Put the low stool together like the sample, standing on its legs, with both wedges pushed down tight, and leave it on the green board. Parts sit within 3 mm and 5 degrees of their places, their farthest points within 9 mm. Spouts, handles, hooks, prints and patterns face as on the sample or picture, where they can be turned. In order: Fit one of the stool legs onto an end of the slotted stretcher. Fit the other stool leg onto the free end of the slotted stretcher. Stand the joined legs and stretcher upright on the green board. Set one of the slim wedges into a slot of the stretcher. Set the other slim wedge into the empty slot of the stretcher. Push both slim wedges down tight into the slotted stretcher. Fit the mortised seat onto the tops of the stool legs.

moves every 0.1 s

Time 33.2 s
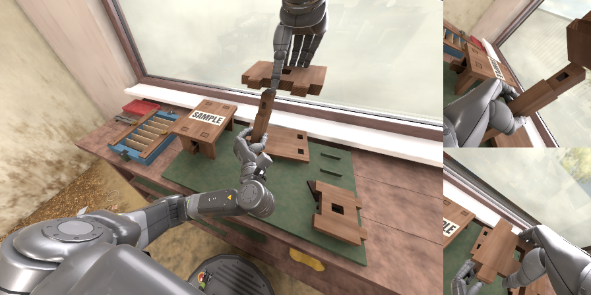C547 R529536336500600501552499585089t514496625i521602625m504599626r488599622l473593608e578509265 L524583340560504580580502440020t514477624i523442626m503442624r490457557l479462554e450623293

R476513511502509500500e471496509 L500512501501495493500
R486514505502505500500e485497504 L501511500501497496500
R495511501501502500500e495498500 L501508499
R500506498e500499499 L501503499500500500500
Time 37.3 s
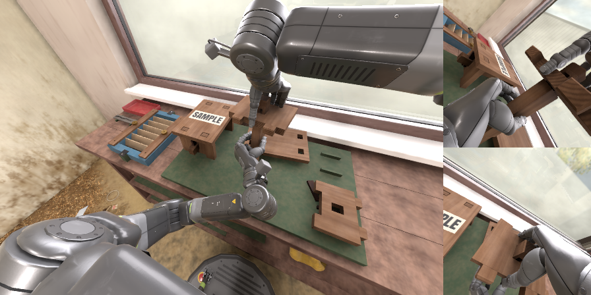C547 R523563338500600503558497582089t514496624i521602625m504599626r488599622l473593608e575516271 L524587340558500582582499442020t514477624i523442626m503442624r490457557l479462554e451625290

R500507499
Rl499506497
Rl500507497
Rl501506497
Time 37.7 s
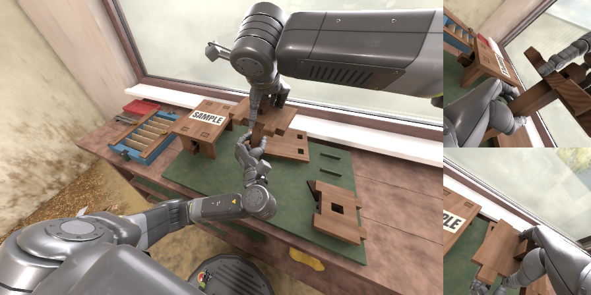C547 R523563339500600504558497582089t513496624i521602625m504599626r488599622l473595607e575517272 L524587340557500582582499443020t514477624i523442626m503442624r490457557l479462554e451625290

Rl500505497
Rl499500500 L501499500
R501505500l499498501
R501502500
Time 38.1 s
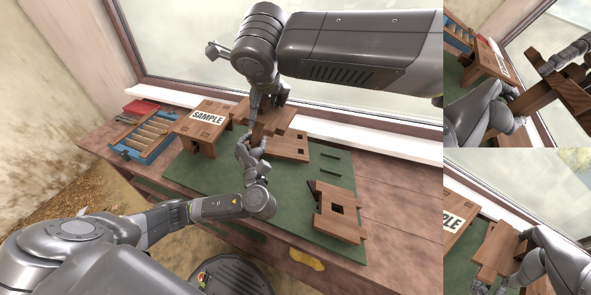C547 R523563339499600504558497582089t513496624i521602625m504598626r488599622l473598605e575517272 L524587340557500582582499443020t514477624i523442626m503442624r490457557l479462554e451625290

R501500500
R500498499
R500497499
hold
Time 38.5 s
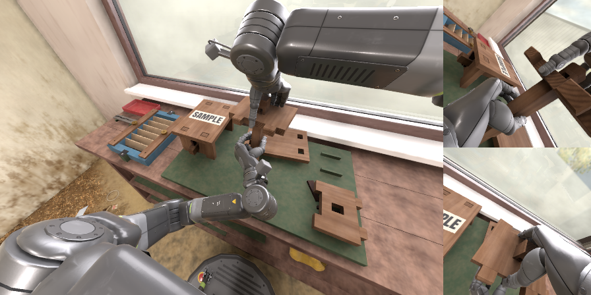C547 R523563338499600503558498582089t513496624i521602625m504598626r488599622l473597606e575516271 L524587340557500582582499443020t514477624i523442626m503442624r490457557l479462554e451625290

R500497498500500500500
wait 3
R500497499
R500498499t500532500i499486503m501488499r501494501l500499501
Rt500511501i500495501m500496500r500498500
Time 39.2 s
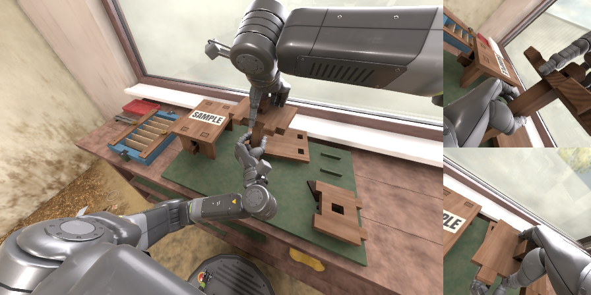C547 R523563338499600503558498582090t513495624i522602625m504598626r488599622l473597606e575516271 L524587340558500582582499442020t514477624i523442626m503442624r490457557l479462554e451625290

Rt500499500i500501500m500501500r500501500l500501500
Rm500502500r500502500l500502499
Rt500500501i500502499m500502500r500503500l500503499
Rt500500501i500503499m500503500r500503500l500503498
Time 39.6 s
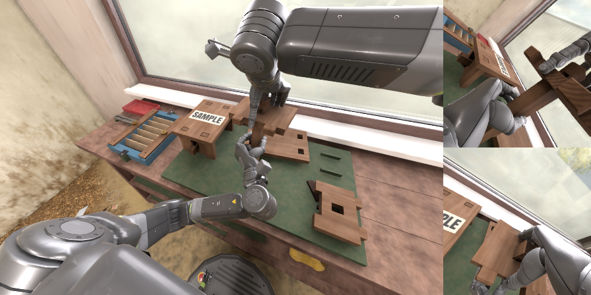C547 R523562338499600503558498582096t513491624i522603625m504601626r488602622l473598605e575516271 L524587340558500582582499443020t514477624i523442626m503442624r490457557l479462554e451625290

Rt501495499i500507496m500507499r500507499l500505497
Rt502490496i500514493m500511497r500510497l499508495
Rt502489495i500514492l499509495
Rt501494497i500509495l499508495
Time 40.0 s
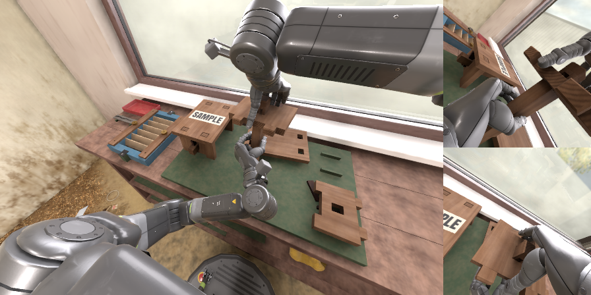C547 R523562338499600503558498582096t515483621i522612621m504611623r488611619l472606601e575516271 L525587340558500582582499442020t514477624i523442626m503442624r490457557l479462554e451625290

Rt502499499i500503498l500504497
Rt502500500i500500499
Rt502500500i500501499l500501500
Rt501500500
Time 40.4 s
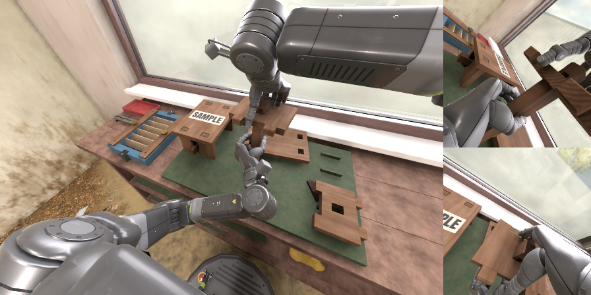C547 R523562338499600503558498582096t517482620i521610622m504612623r488612619l472609599e575516271 L525587340558500582582499442020t514477624i523442626m503442624r490457557l479462554e451625290

Rt498500500i500503498
hold
Rt498500500
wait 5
R501491498t500496497i500508495m500504497r500504497l500503498
R501482498t500492495i500510493m500509493r500508494l499508493
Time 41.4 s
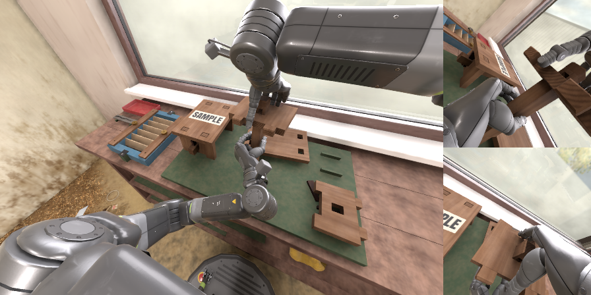C547 R523562338499600503558498582096t515482620i521610623m504612623r488612619l472610598e575516271 L525587340558500582582499442020t514477624i523442626m503442624r490457557l479462554e451625290

R501468497t502489493i500512491m500510492r500508494 L500496499
R503459495500498500500t499493496i500507494m500507495r500508495e498482490 L501494499499501502500
R512461490500494500500t499497497i500504496l500504496e511483485 L502491499499505506500e498500500
R522471484500490500500 L503490500500508510500e494501498
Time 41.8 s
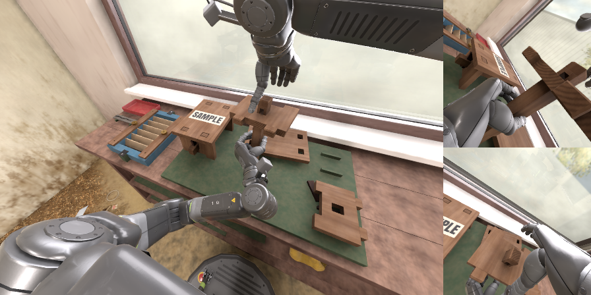C547 R525548337499600503555498584096t515471614i521622614m504623615r488623611l472615594e576510267 L525586340560504580580501440020t513477624i523442626m503441625r490457557l479462554e451625290

R533489476500485500500 L504493500500511513500e488499502
R540503472500481500500l499503497 L505495500500512515500e485494510
R544511470500479500500 L505495500499512516500e484490515
R543512471500479500500 L505495501499512517500e485488517
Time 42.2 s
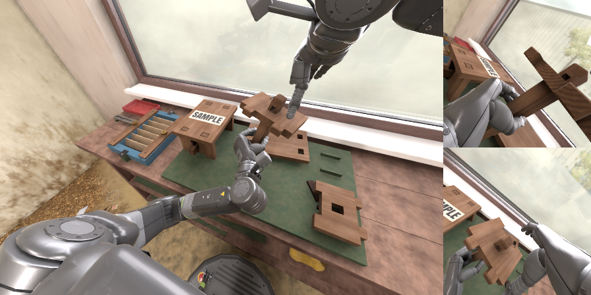C547 R540547327499600503533498594096t515471613i521622613m504623615r488623611l472618592e596513256 L527585340570517570568516428020t513477624i523442626m503441624r490457557l479462554e445623293

R540513472499480499500 L505495501499513516500e486487518
R535515474499480499500 L505496501499513516500e486487519
R528515478500480500500 L504495501499512516500
R524515480500479500500 L504495501499512516500
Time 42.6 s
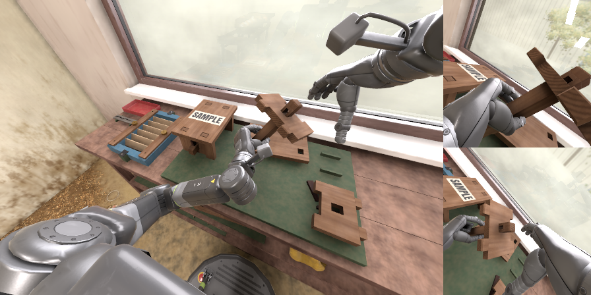C547 R555553317499600502504498600096t515471613i521622613m504623615r488623611l472618591e614524242 L529585341575536556549529418020t512477624i523443625m503441624r490457557l479462554e440617301

R521514482499479499500 L505496501499513516500
R519513483499480499500 L505496501499513516500
R518513483500480500500 L505495502499513516500e492479521
R519513483500479500500 L505495502499513516500e493477521
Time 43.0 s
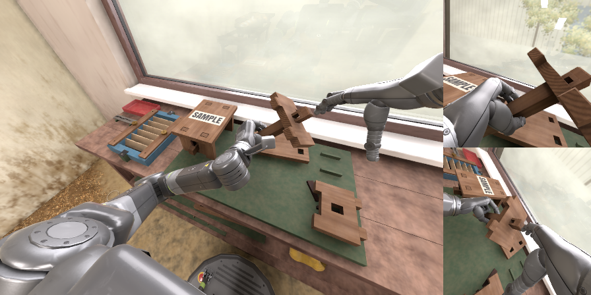C547 R563559309499600502475498597096t515471613i521622613m504623615r488623611l472618591e623534231 L532585341573554542525537410020t512477624i523443625m503441624r490457557l479462554e437610308

R519513483500479499500 L506496501499512515500e496478519
R519514483500479499500 L506496501499512516500e498478518
R518517483499480499500 L506496501499512516500e500478518
R518521483499480500500 L505495502499513516500
